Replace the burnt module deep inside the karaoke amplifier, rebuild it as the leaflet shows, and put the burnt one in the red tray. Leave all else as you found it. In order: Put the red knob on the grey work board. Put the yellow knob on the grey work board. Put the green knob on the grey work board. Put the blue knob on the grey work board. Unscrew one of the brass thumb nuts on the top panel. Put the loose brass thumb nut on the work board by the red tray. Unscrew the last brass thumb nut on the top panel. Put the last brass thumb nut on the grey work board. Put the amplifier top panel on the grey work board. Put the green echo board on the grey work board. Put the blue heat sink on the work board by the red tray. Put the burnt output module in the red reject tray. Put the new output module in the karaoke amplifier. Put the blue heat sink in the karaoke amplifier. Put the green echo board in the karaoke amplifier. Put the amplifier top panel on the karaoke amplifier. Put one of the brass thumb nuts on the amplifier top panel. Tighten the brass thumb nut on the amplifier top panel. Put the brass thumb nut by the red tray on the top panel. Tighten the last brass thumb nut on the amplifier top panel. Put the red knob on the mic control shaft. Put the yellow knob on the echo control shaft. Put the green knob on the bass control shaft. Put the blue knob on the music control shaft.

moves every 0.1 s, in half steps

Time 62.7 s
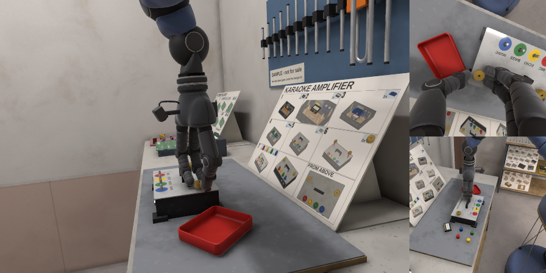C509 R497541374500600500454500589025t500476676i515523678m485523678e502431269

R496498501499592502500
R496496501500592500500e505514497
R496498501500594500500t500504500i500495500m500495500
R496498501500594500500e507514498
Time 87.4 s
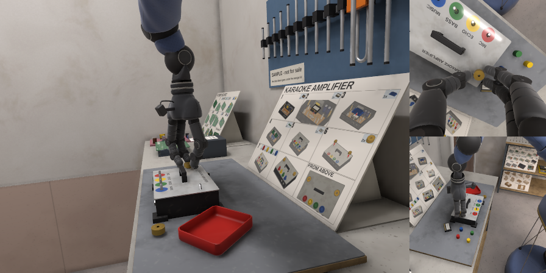C509 R489541416500600500434500575024t500476677i515522678m485522678e498424311

R496498501500592500500
R496498499500592500500e515524498
R494498500500592500500
R496498501500592500500t500502500i500498500m500498500e515524500
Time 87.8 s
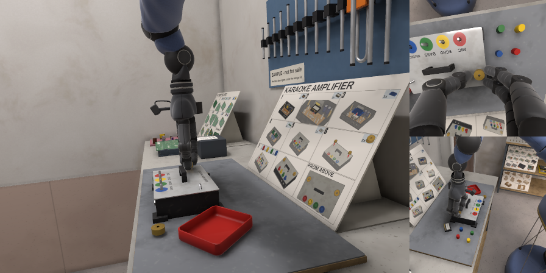C509 R488541415500600500508500600024t500477677i515522678m485522678e501428311

R495500503500592500500t500505500i500495500m500495500
R495498503500592500500e513524500
R496498501500572500500t500505500i500495500m500495500
R497498501500534500500t500500499i500495500m500495500
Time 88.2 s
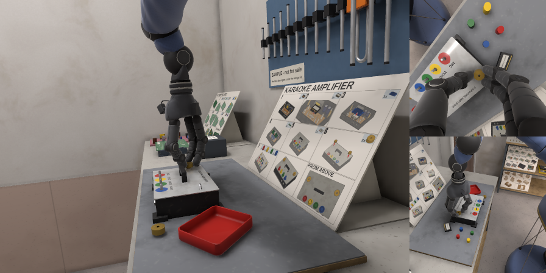C509 R488541416500600500562500578016t500480677i515518679m485518678e503433311

R497498501t500503499i500498499m500498499
Rt500507497i500496498m500496498
Rt500510496i500495497m500494497
R498498499500478500500t500509497i500494498
R498498499500440500500e494488500
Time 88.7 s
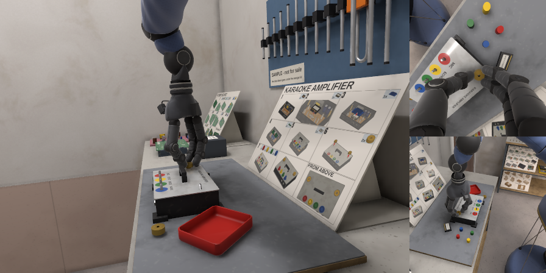C509 R488541416500600500561500579014t500481676i515518678m485517678e504433311

R500496500500416500500
R500496500500408500500i500494498e489482501
R499498502500408500500
R499498502501408498500e489480503
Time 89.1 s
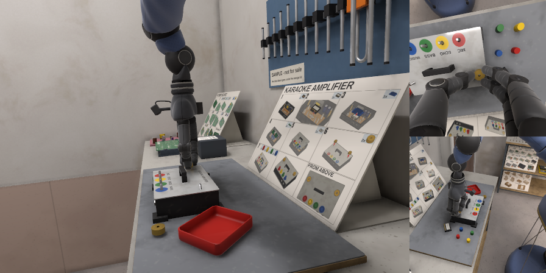C509 R488541415500600500494500600012t500483676i515517678m485517677e501428311

R499498502501408498500
R499498502501408498500
R499498502500408500500e486482504
R497498501500406500500
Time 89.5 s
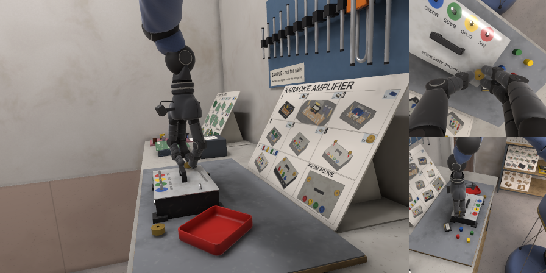C509 R489541416500600500430500571012t500483676i515517678m485516677e498423311

R497498503500404500500e486478506
R497498503500404500500
R497498503501404498500
R497498503501402498500e482478505
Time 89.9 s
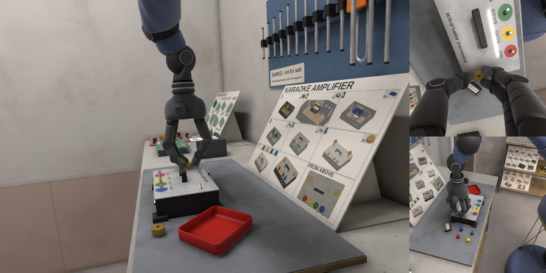C509 R489541416500600500400500506011t500482676i515516678m485516677e494418313

R497500503500402500500
R495498503500404500500e481478507
R496500501500404500500
R496500501500402500500e481476509
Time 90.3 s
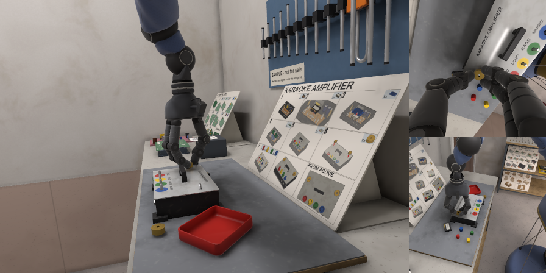C509 R489541417500600500423500436011t500482676i515516677m485516677e489412314

R496500501500404500500
R496500501501404498500
R496498501500404500500e479478508
R496500501500404500500
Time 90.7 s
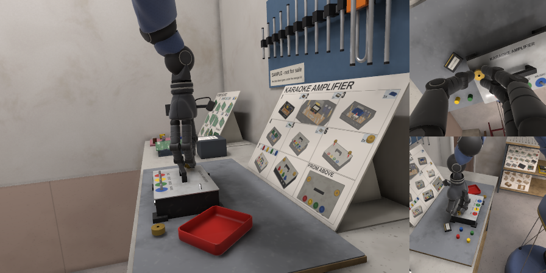C509 R488541417500600500487500401011t500482676i515516677m485516677e484406316

R494500500500402500500e478476510
R496500499502402501500
R496500499500404500500e476478511
R496500499500404500500
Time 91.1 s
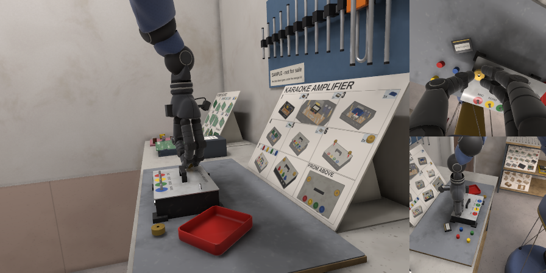C509 R488541417500600500558500419011t500482676i515516677m485516677e478400319

R496500499500404500500e472478514
R496500499500404500500t500506498i500496498m500497499
R496500499500404500500t500503499i500498499m500499499
R497500497500404500500t500499500i500501500m500501500
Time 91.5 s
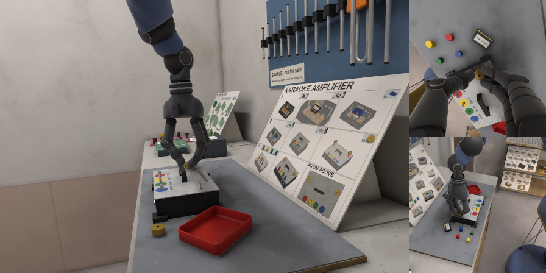C509 R487541416500600500598500479012t500482676i515517677m485516677e471395322

R498500499500444500500t500498500i500502500m500502500
R497500501500500500500t500497500i500503500m500503500e516512495
R497498501500548500500t500497500m500503500e532524485
R499498502500580500500i500502500
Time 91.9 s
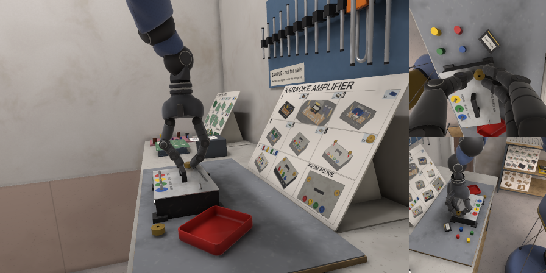C509 R487541416499600500600500495017t500480676i515519677m485519677e472396321

R499498504500594500500
R499498504501596498500e533526489
R497498503500596500500t500499500
R497496503500596500500i500501500m500501500
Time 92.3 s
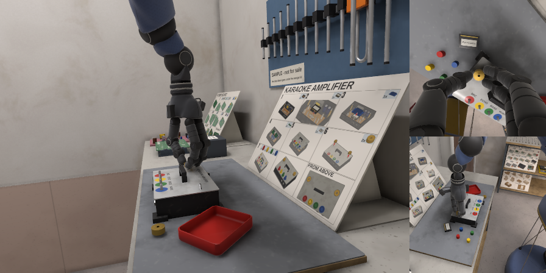C509 R487541417499600500565501424020t500478676i515521677m485520677e479401318

R502498501498598499500m500502501e527530494
R501498503498598499500t500499501
R499498502500596500500e527528494
R500498500500596500500t500499500
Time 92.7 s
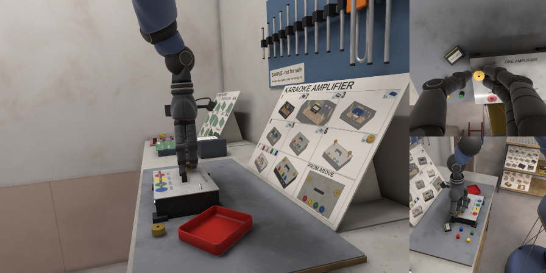C509 R488541417500600500496500400023t500477677i515522678m485522678e485407316

R498498499500596500500
R500498500498596499500e525530495
R500498500498598499500i500501501
R498498499500598500500e520526496
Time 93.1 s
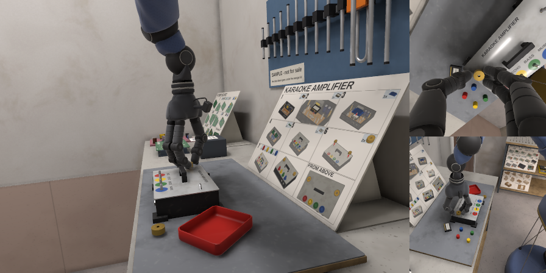C509 R489541417500600500436500423023t500476676i515522678m485522678e491414314

R498498499500596500500
R498498499500596500500
R499498497498596499500e520528496
R497498497498596499500
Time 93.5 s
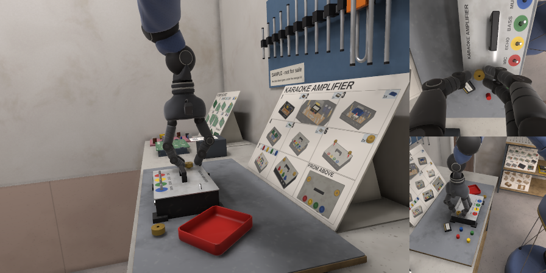C509 R489541416500600500400500496024t500476676i515523678m485522678e495419312

R496498501500596500500e518526497
R498498499500598500500
R496498499500596500500e518526497
R496498499499594502500
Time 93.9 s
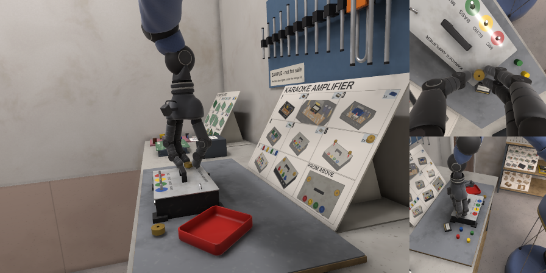C509 R489541416500600500424500565024t500476676i515523678m485522678e498424311

R496498499499592502500e516524497
R496500499500592500500
R494496500500592500500
R494498500500592500500e512524502
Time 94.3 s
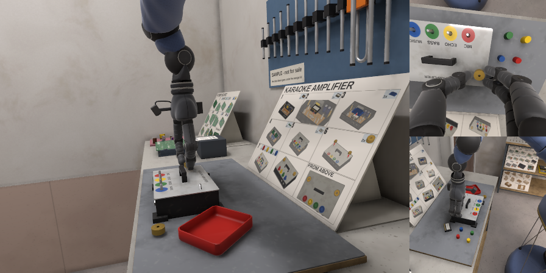C509 R488541415500600500485500599024t500476676i515523678m485522678e502430310

R496498501498592499500t500504500i500495500m500496500
R495498503500592500500t500505500i500494500m500495500e512522502
R495498503500592500500i500494499
R496498501499564502500t500499500i500494499m500495500
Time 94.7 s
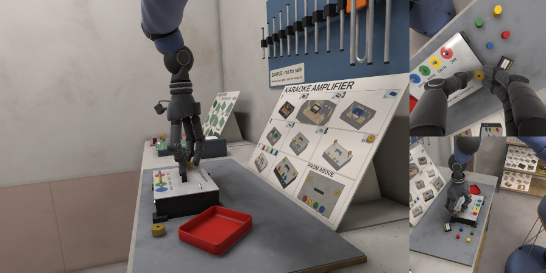C509 R488541416500600500554500584016t500480677i515518678m485519678e504434311

R497498501500526500500t500502499i500498499m500498499
Rt500505498i500496498m500496498
Rt500508498i500495498m500495498
R498498499500498500500t500506498
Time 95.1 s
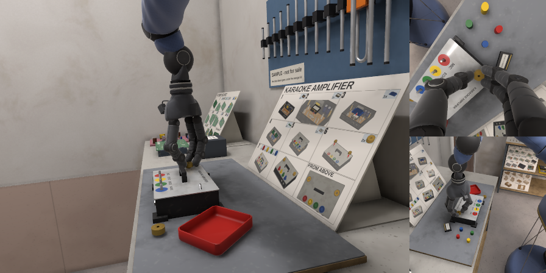C509 R488541416500600500563500578013t500481676i515516678m485517678e505435311

R498496499500472500500t500506498i500494498e496494499
R500496500500434500500m500495498
R500496500500412500500t500506498e492482499
R500498500500406500500t500507498i500493498m500494498
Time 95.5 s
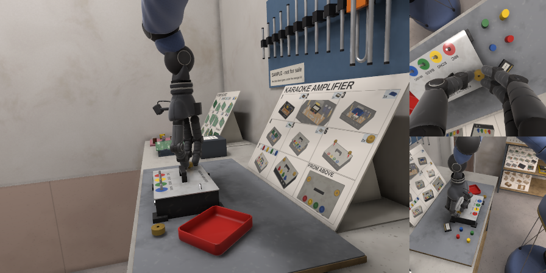C509 R488541416500600500534500594013t500482676i515516678m485517678e503432311

R500498500501408498500e489482501
R500498500501408498500
R500498500500408500500t500507497e489482503
R499498502500408500500
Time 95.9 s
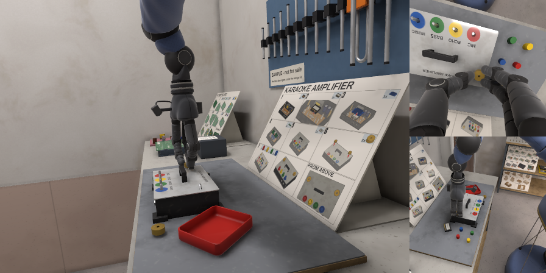C509 R488541415500600500456500590012t500482676i515516678m485517678e500427311

R499498502501406498500
R499498502501406498500e486478504
R499498504500404500500
R499498504500404500500e486478506
